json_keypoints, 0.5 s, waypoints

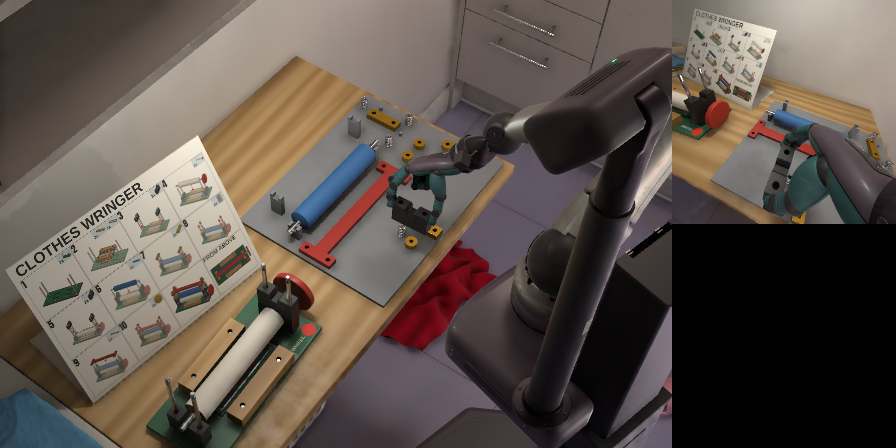R 401 0 136, -14 41 -90, 95 31 0, 71, tips 15 4 125, 24 89 125, 6 89 125, -10 41 57, -22 41 52. Base. Camera -411 837 1534, 49 -39 -78, -62 -78 0
{"arm": {"points": [418.0, -49.7, 243.6, 358.2, -14.2, 135.8, 444.3, 14.1, 135.5], "thumb": [15.0, 3.8, 124.5], "index": [23.6, 89.4, 125.3], "middle": [6.1, 89.5, 125.2], "ring": [-10.0, 41.3, 56.6], "little": [-21.6, 41.3, 51.5]}, "base": [0.0, 0.0, 0.000]}

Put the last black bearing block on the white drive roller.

{"arm": {"points": [376.0, 80.9, 276.9, 323.5, 119.3, 169.3, 394.7, 142.8, 169.1], "thumb": [16.0, 28.8, 122.9], "index": [22.4, 76.0, 125.2], "middle": [5.6, 79.4, 124.1], "ring": [-10.6, 42.4, 56.0], "little": [-21.4, 41.6, 51.1]}, "base": [-0.5, 0.1, 0.000]}
